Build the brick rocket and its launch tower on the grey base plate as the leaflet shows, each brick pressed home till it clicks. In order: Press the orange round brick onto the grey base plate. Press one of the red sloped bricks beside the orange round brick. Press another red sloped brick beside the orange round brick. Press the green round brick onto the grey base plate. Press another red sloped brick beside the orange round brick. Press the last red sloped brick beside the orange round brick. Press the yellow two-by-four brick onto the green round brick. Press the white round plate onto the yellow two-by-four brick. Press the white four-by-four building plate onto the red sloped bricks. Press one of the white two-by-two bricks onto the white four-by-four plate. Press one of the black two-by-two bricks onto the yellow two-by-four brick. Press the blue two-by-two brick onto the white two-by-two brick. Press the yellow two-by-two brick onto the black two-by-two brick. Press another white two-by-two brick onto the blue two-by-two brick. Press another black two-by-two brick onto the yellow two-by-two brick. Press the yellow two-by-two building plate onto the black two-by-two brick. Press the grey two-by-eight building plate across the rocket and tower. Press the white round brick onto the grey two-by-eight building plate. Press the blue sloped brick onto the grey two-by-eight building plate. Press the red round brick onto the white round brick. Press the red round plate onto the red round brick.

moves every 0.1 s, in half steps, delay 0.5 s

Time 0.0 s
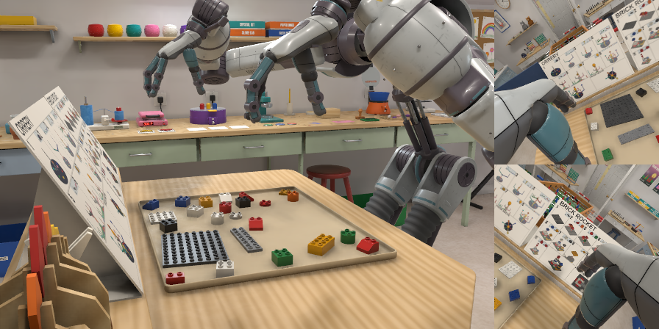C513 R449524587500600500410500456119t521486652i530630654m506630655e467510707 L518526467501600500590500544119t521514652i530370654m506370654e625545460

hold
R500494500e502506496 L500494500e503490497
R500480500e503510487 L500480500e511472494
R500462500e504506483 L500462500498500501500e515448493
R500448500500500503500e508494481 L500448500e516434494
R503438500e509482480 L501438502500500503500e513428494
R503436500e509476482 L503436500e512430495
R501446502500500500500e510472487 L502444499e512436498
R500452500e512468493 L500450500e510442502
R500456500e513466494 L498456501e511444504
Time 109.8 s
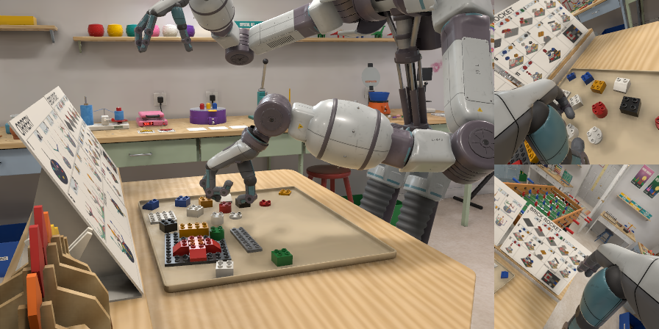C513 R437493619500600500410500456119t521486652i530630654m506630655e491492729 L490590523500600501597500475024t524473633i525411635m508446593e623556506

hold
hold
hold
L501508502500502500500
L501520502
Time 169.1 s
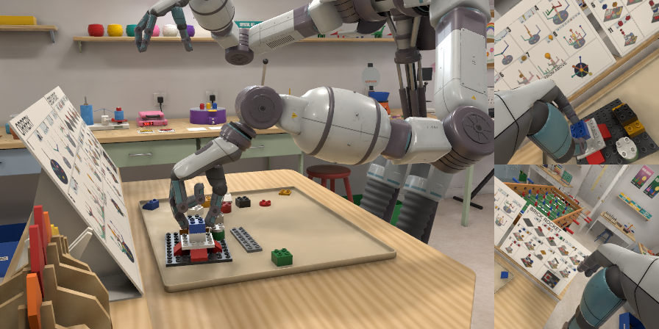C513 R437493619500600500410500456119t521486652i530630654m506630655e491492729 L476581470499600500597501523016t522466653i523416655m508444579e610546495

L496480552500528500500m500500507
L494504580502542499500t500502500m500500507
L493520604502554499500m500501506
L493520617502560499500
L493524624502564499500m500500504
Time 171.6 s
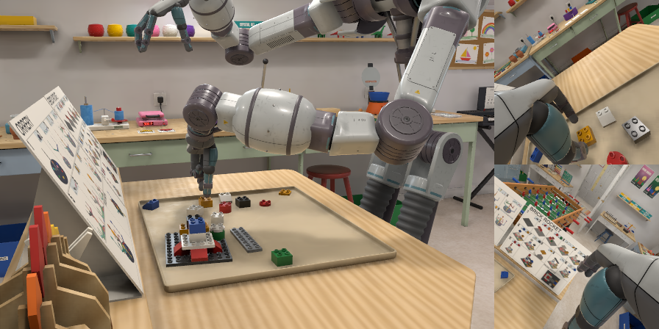C513 R437493619500600500410500456119t521486652i530630654m506630655e491492729 L471587551501600500533500406024t521473653i522411654m509446593e583543507

L500526500
L500518500
L500510500
hold
hold
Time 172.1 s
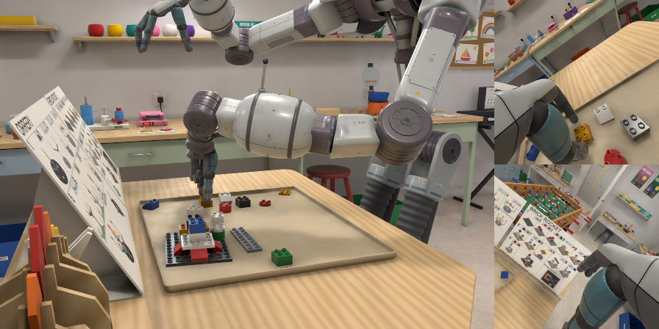C513 R437493619500600500410500456119t521486652i530630654m506630655e491492729 L471592550501600500533500406024t521473653i522411654m509446593e583544508

Lt500499500
Lt500496500i500503500
hold
Lt500496500i500503500
Lt500497500i500503500
Lt500497500i500503500
Lt500497500i501503500
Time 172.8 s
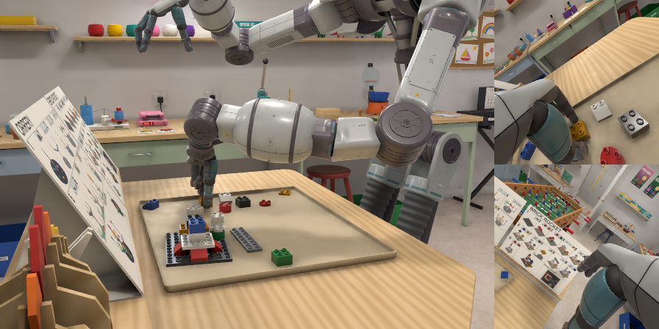C513 R437493619500600500410500456119t521486652i530630654m506630655e491492729 L471595550501600500533500406023t521472653i522412654m509446593e583545508

Lt500497500i501504500
hold
Lt501489497i501512497m500500497
Lt502480494i503520494m500501496
Lt502477493i503521493m500500496
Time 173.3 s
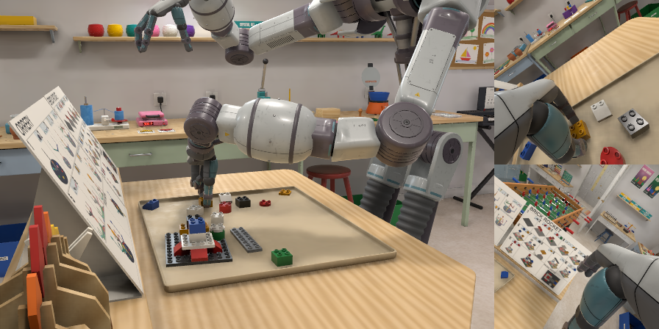C513 R437493619500600500410500456119t521486652i530630654m506630655e491492729 L471595550501600500533500406015t522466653i523416655m509446593e583545508

Lt502477493i504523493m500500496
Lm500500496
Lm500500496
Lm500500496
hold
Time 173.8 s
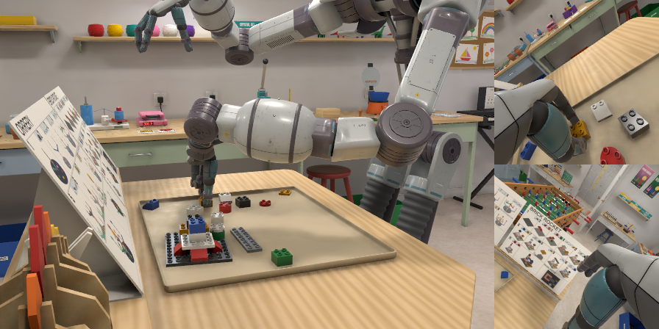C513 R437493619500600500410500456119t521486652i530630654m506630655e491492729 L471595550501600500533500406012t522464653i523418654m509446589e583545508

Lt503477493i502522493m500500496
L500494500
L500482500
L500470490500492500500m500498498
L501462476500482500500
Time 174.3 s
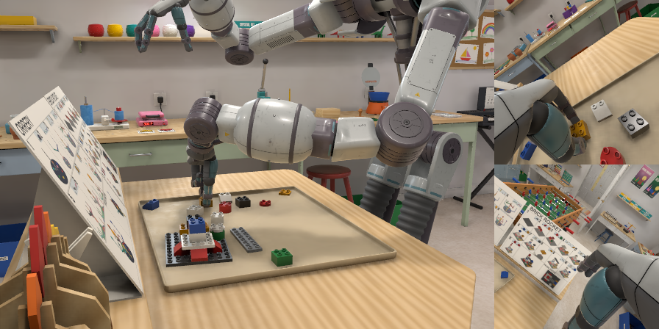C513 R437493619500600500410500456119t521486652i530630654m506630655e491492729 L471595550501600500533500406012t521464653i524419654m509446583e583545508

L501464458500468500500
L499466439500454500500
L499474426500444500500
L498478416501438502500
L498482416501436502500
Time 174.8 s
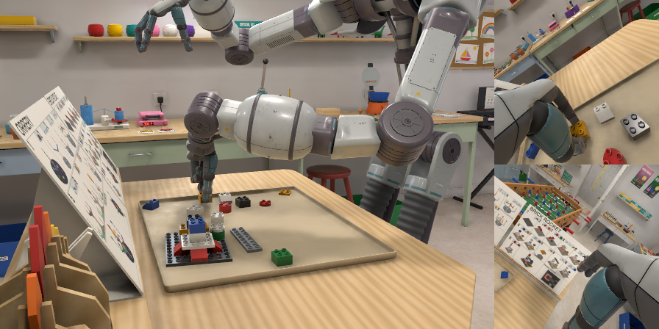C513 R437493619500600500410500456119t521486652i530630654m506630655e491492729 L471589549501600500538500408013t521464653i523419654m509444579e585544506

L500484415500436500500
L500486415498436501500e542514497
L500486415498436501500
L498488416498436501500
L498486416497436500500
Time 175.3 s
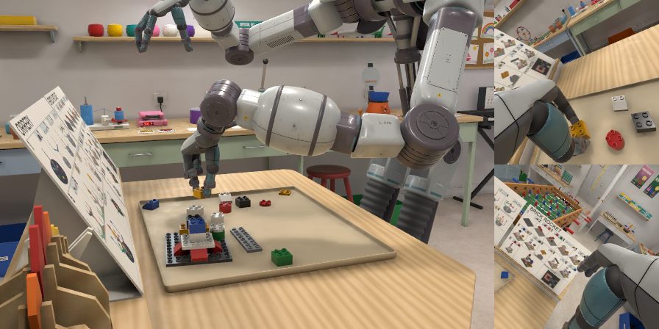C513 R437493619500600500410500456119t521486652i530630654m506630655e491492729 L471582530501600501577500436013t521464653i523419654m509444578e596545500

L501488419497440500500
L502488426498444501500
L502496439498454501500
L500506453499462498500
L500516469499474498500
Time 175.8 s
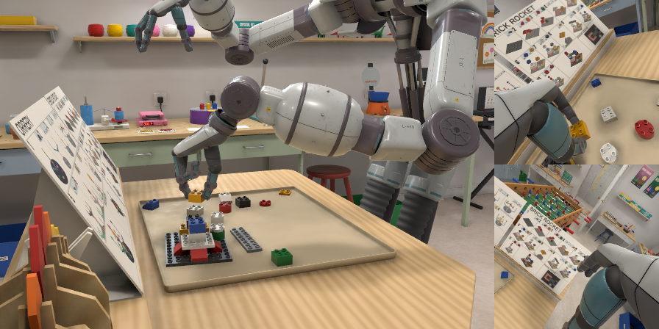C513 R437493619500600500410500456119t521486652i530630654m506630655e491492729 L471579508501600501599499486013t521464653i523419654m509444578e604548500

L499522486
L500520497497496500500
L500512500
hold
hold
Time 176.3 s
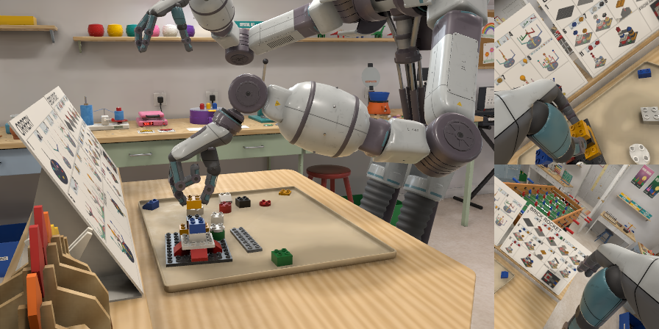C513 R437493619500600500410500456119t521486652i530630654m506630655e491492729 L471578494500600501597499524013t521464653i523419654m509444578e605550503

hold
L500502500500504500500
hold
L499504498
L500508500500502500500
hold
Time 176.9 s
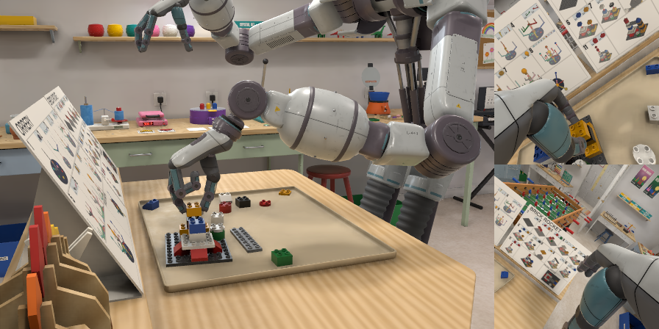C513 R437493619500600500410500456119t521486652i530630654m506630655e491492729 L471581493501600500597499526013t521464653i523419654m509444578e606551504

L500504500
L500502500
hold
L500504500
L500506500
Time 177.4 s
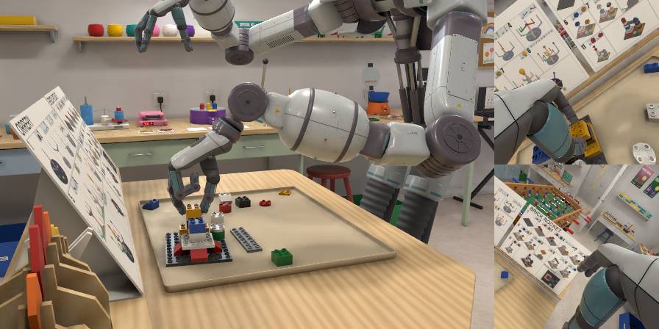C513 R437493619500600500410500456119t521486652i530630654m506630655e491492729 L471582493501600500597499523013t521464653i523419654m509444578e606551504

L500510500t504477493
L500516500
L500524500
L498528501
L500524500
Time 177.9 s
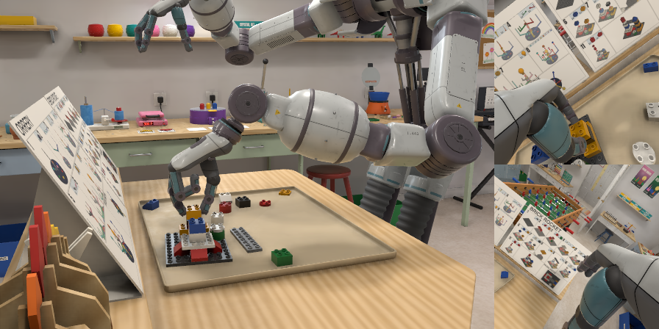C513 R437493619500600500410500456119t521486652i530630654m506630655e491492729 L471583493500600500597500523013t521464653i523419654m509444578e606551504

Lt502477493
hold
hold
hold
L500510500
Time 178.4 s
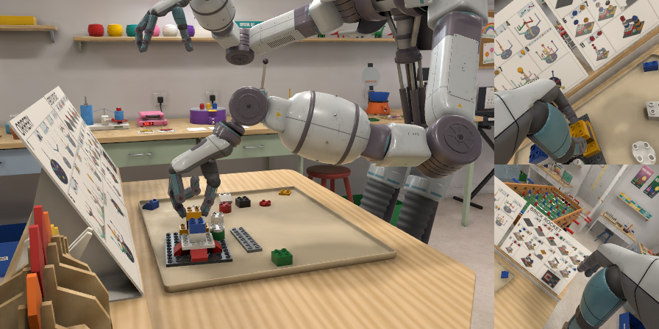C513 R438493619500600500410500456119t521486652i530630654m506630655e491492729 L471584493500600500597500523012t522464653i523419654m509444578e606551504

L502500499500500500500t502483495i503517495
L502500499t501494499i501506499
Lt500501500i500501500
Li499500500
Lt500501500i500500499
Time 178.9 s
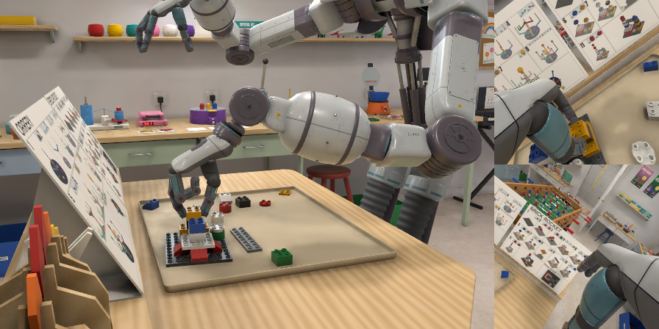C513 R438494619500600500410500456119t521486652i530630654m506630655e491492729 L471584493500600500597500523012t521464652i523419654m509444578e606551504

Li500499500
Lt500501500
hold
L500498500
L500488500t500503500i500497500
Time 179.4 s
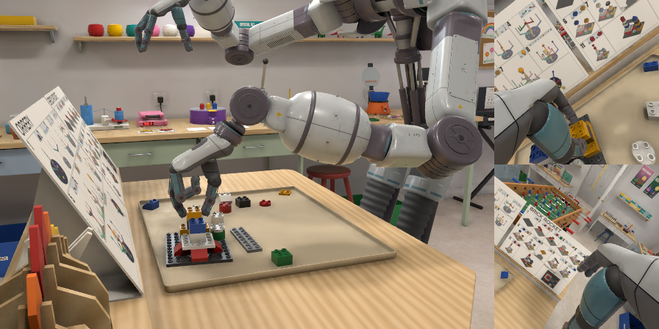C513 R437493619500600500410500456119t521486652i530630654m506630655e491492729 L472583493500600500597500523016t521467653i523417654m509444578e607552504

L500474503
L499462508500504500500t500503500m500501503
L498462523502510499500t500502500m500502508
L495482548502520499500t500502500i499499500m500502509
L492508572500530500500i499498500m500501509
L490528589500536500500m500500503
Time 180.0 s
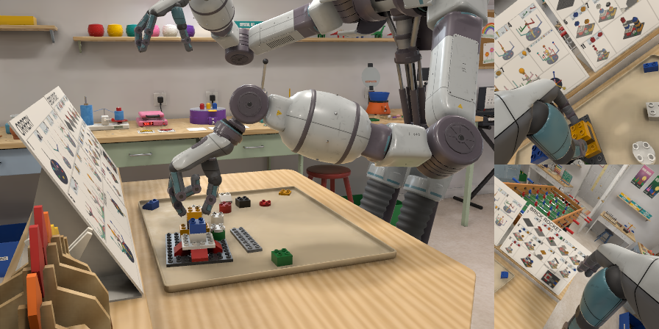C513 R437493619500600500410500456119t521486652i530630654m506630655e491492729 L471581493499600500597501523020t521470653i523414655m509444578e607551503

L488530593500540500500m500500503
L490530589502538499500m500499503
L491530580502534499500
L493526570502530499500
L494522559502526499500
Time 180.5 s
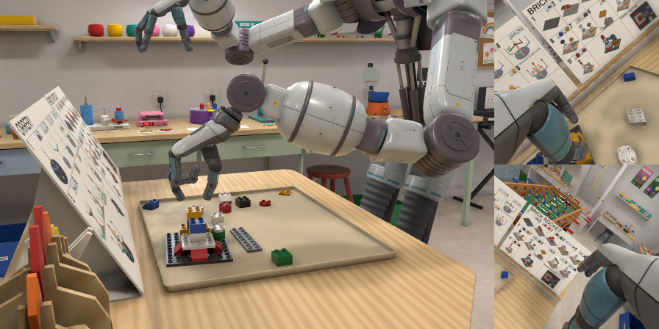C513 R437493619500600500410500456119t521486652i530630654m506630655e491492729 L470578507500600500600500504023t521472653i522411655m509446590e604550503

L495518548500522500500
L495516538500516500500
L498510523500510500500
hold
hold
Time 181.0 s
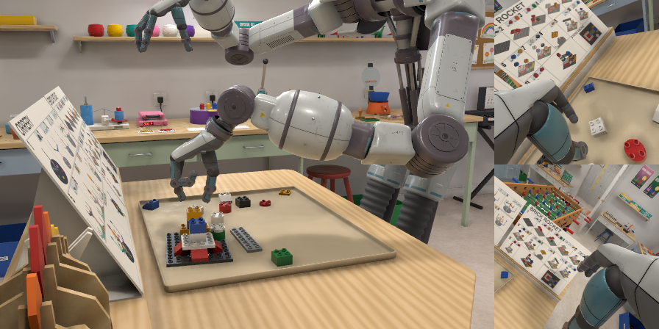C513 R437493619500600500410500456119t521486652i530630654m506630655e491492729 L468585526501600500597499476023t521472653i522411655m509446592e600551506

L500500500503500500500
hold
hold
hold
L500510500
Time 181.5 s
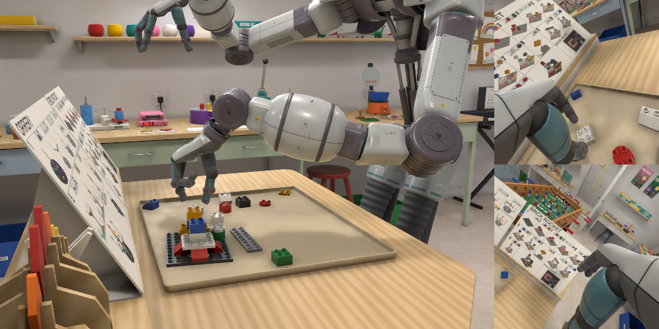C513 R437493619500600500410500456119t521486652i530630654m506630655e491492729 L467587531501600500595499468023t521472653i522411655m509446592e599551507

L500520500
L500530500
L500530500
L500526500
L500518500
L500510500
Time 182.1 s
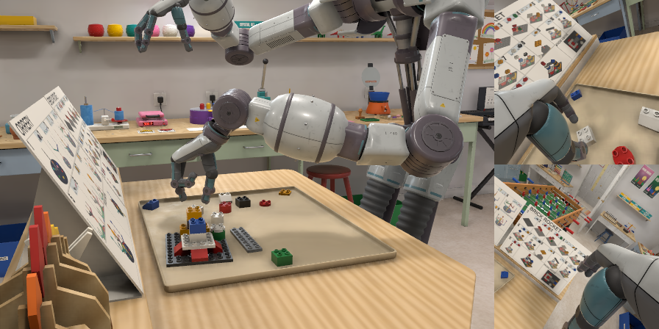C513 R437493619500600500410500456119t521486652i530630654m506630655e491492729 L467588531501600501595500468023t521472653i522411655m509446592e599552508

hold
hold
Lt500499500i500501500
Lt501496500i501505500
hold
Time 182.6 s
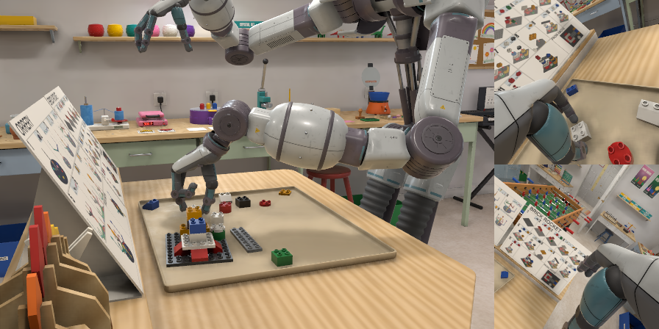C513 R437493619500600500410500456119t521486652i530630654m506630655e491492729 L467594531501600501595500468023t521472653i522411655m509446592e600553509

Lt500497500i500505500
Lt500497500i500504500
Li500504500
Lt500497500i500502500
Lt500494499i501508498m500500499
Lt501485496i502516495m500500496
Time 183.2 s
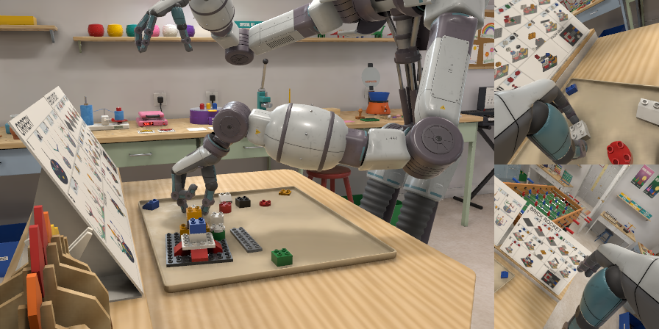C513 R437493619500600500410500456119t521486652i530630654m506630655e491492729 L467595531501600501595500468017t522468653i523416655m509446592e600553509

Lt502477493i504523492
Lm500500496
Li504523493m500500496
Lm500500496
Lm500500496
hold
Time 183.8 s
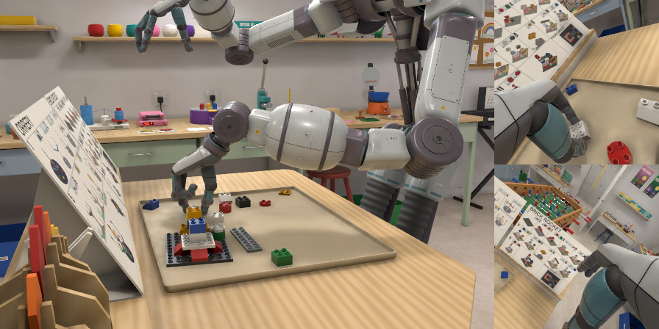C513 R437493619500600500410500456119t521486652i530630654m506630655e491492729 L467595531501600501595500468013t521466653i523420654m509445590e600553509

Lt503478493m500500496
L500494500
L500484500
L501472492500498500500m500499498
L503464479500494500500
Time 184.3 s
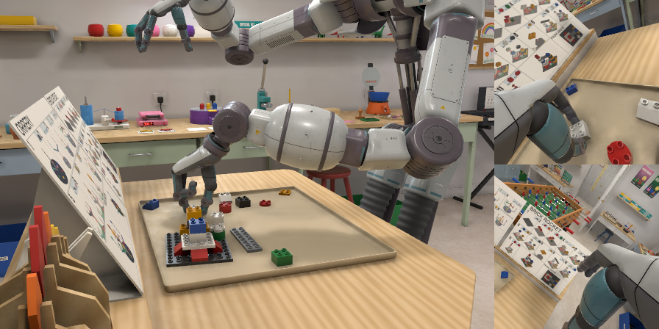C513 R437493619500600500410500456119t521486652i530630654m506630655e491492729 L467595531501600501595500468013t521465653i524420654m509445584e600553509

L507458461500490500500
L508456444500484500500
L510454427500480500500
L511454416500476500500
L512452402500474500500
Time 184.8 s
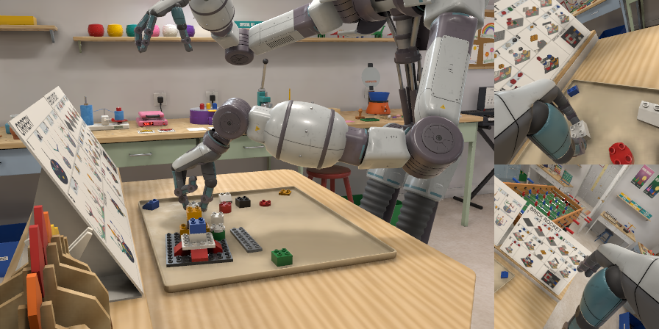C513 R437493619500600500410500456119t521486652i530630654m506630655e491492729 L467591530501600501595500469013t521465652i524420655m509445579e600552507

L513454393499472498500
L515462392499470498500
L515472395500470500500
L514484400500474500500
L512490407500476500500
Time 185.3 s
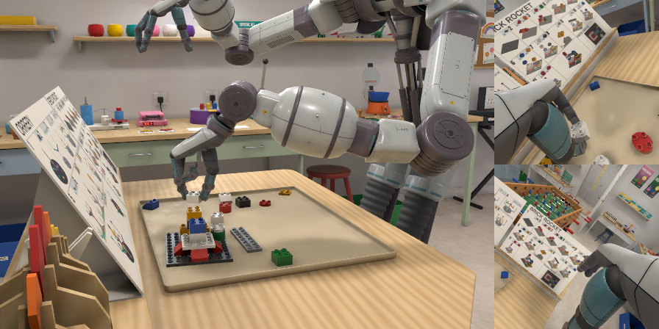C513 R437493619500600500410500456119t521486652i530630654m506630655e491492729 L469579514500600501599500484013t521465652i524420655m509444579e604548501

L511494419499478498500
L510498430497480500500
L507502442497484500500t504478494
L508510452498486501500
L505514468500490500500
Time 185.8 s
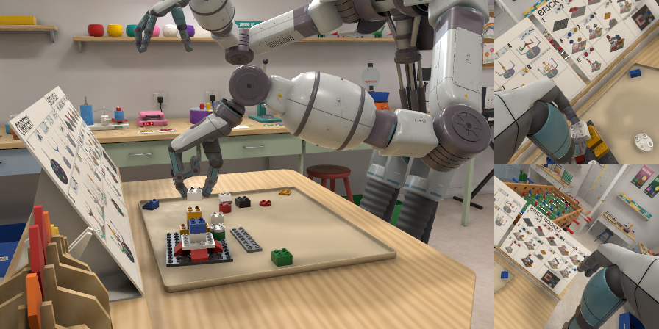C513 R437493619500600500410500456119t521486652i530630654m506630655e491492729 L473571487500600501600500509013t521465652i524420655m509444579e607544494

L503518482
L499516493
hold
L500502500498500501500
hold
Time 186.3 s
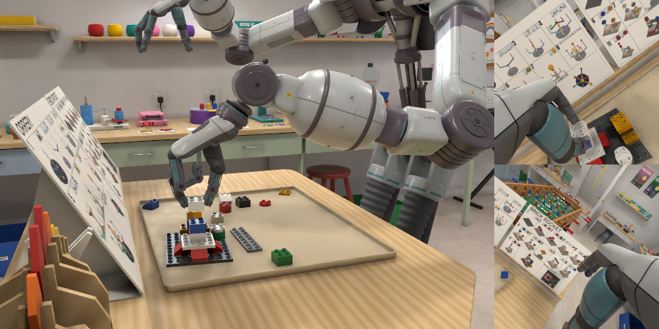C513 R437493619500600500410500456119t521486652i530630654m506630655e491492729 L475572471500600501597500524013t522465653i524420654m509444579e609543492

hold
L502502499500502500500
L502504499500504500500
L502506499
L500506500
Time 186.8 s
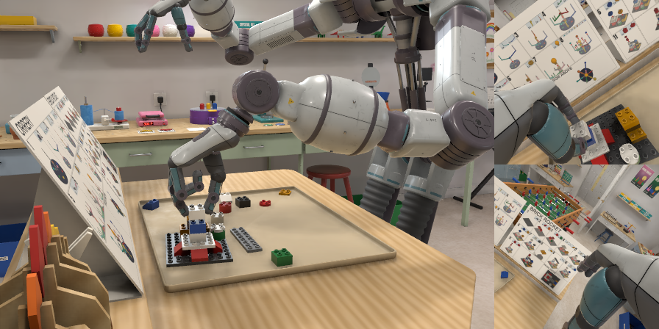C513 R437493619500600500410500456119t521486652i530630654m506630655e491492729 L475574470500600500597500525013t522466653i524420654m509444579e609543493

hold
L500504500
hold
L500504500
hold
